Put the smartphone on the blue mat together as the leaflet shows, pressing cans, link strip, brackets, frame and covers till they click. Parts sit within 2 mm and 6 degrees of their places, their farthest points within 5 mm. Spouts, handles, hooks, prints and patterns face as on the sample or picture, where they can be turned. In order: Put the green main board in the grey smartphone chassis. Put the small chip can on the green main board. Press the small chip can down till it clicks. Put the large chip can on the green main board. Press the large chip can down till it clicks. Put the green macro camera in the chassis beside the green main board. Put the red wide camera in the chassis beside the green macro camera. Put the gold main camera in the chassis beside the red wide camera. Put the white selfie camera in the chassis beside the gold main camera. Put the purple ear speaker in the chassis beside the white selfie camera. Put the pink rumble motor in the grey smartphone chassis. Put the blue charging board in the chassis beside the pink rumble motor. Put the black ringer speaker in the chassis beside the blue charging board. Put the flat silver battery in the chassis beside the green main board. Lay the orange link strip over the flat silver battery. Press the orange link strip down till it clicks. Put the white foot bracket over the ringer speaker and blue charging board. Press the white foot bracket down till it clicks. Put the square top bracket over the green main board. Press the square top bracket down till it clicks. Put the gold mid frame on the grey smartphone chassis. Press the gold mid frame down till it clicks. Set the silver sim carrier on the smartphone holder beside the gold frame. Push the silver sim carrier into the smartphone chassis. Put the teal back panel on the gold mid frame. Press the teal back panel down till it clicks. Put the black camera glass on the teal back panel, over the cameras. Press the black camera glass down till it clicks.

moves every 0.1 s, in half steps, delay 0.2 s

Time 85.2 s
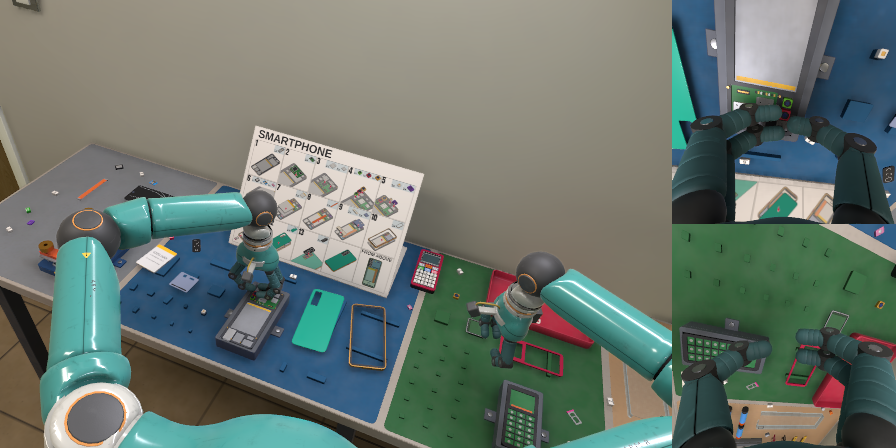C540 R594691394500599512500488599023t500479630i512519630m488519630e632629323 L477708436499600497402500520003t500512629i512490631m488494630e413641400

Lt500501500i500499500m500499500
Lt500502499i500497500m500497500
Lt500504499i500496500m500496500
Lt500504500i500496500m500493500
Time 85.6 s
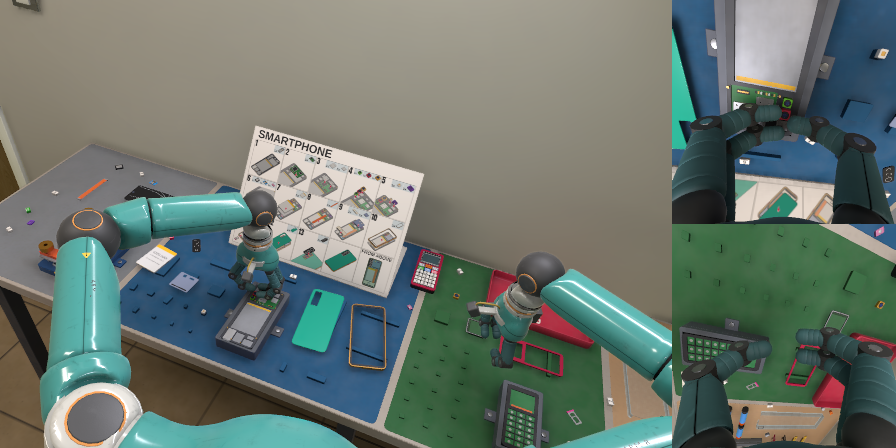C540 R594691394500599512500488599023t500479630i512519630m488519630e632629323 L477708436499600497402500520005t500513629i512489631m488493630e413641400

Li500497500
Lm500494501
Lm500494502
L503496499i500499500
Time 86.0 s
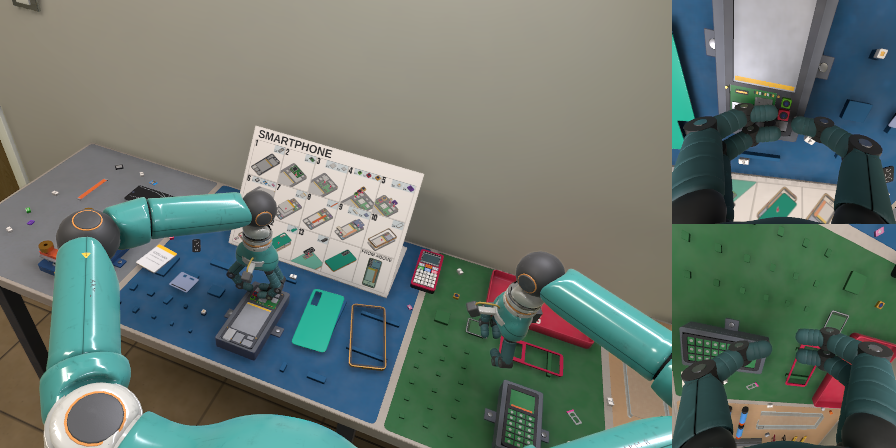C540 R594691394500599512500488599023t500479630i512519630m488519630e632629323 L477708436499600497402500520013t500516629i512485631m488488629e413641400

L500492500
L500486500
L500484500m500501500
L500490500m500501500
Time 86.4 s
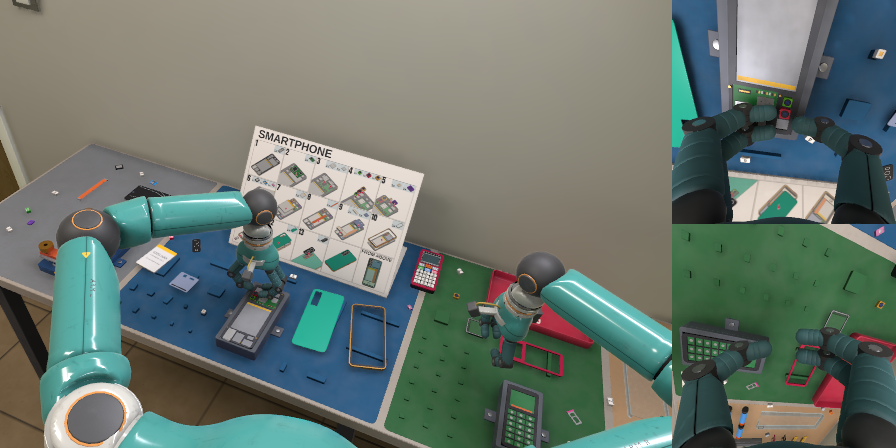C540 R595691394500599512500488599023t500479630i512519630m488519630e632629323 L477706436499600497402500520015t500517629i512484631m488484630e413641399

Li500501500
hold
hold
R500500516500504500500t500501500 L498486499
R501502535497512501500t500503499i500498500m500498500 L496468495500502500500
